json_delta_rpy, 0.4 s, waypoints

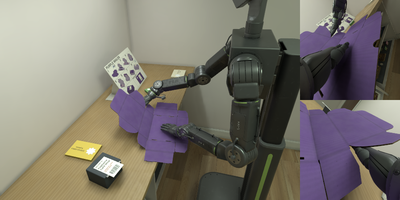R 622 -97 813, 22 30 -93, 55 74 38, 24, tips 46 88 63, 22 120 81, 4 129 86, -15 122 82, -34 103 71. L 381 38 767, 22 -17 -96, -76 59 -27, 27, tips 46 -87 63, 22 -121 80, 2 -131 83, -16 -123 80, -33 -103 71. Base. Camera 145 979 1629, 31 -79 -53, -94 -32 -7

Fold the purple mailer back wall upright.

{"right": {"position": {"x": -65.9, "y": 13.2, "z": 53.3}, "rotation": {"roll": 0.5, "pitch": 0.4, "yaw": 12.0}, "grip": 0.31, "thumb": {"thumb_x": 3.4, "thumb_y": -0.8, "thumb_z": -0.9}, "index": {"index_x": -0.2, "index_y": -0.3, "index_z": 0.3}, "middle": {"middle_x": 0.0, "middle_y": 0.3, "middle_z": -0.2}, "ring": {"ring_x": -0.1, "ring_y": 0.0, "ring_z": 0.0}, "little": {"little_x": -0.1, "little_y": -0.5, "little_z": 0.4}}, "left": {"position": {"x": -4.5, "y": -0.1, "z": -12.1}, "rotation": {"roll": 2.3, "pitch": 3.4, "yaw": -0.9}, "grip": 0.13, "thumb": {"thumb_x": -0.3, "thumb_y": -0.3, "thumb_z": 0.3}, "index": {"index_x": 2.0, "index_y": 6.2, "index_z": 6.4}, "middle": {"middle_x": 3.5, "middle_y": 15.7, "middle_z": 15.2}, "ring": {"ring_x": 3.5, "ring_y": 9.1, "ring_z": 10.1}, "little": {"little_x": -0.2, "little_y": -0.8, "little_z": -0.2}}, "base": {"forward": 0.0, "left": -0.2, "turn_left": 0.0}}
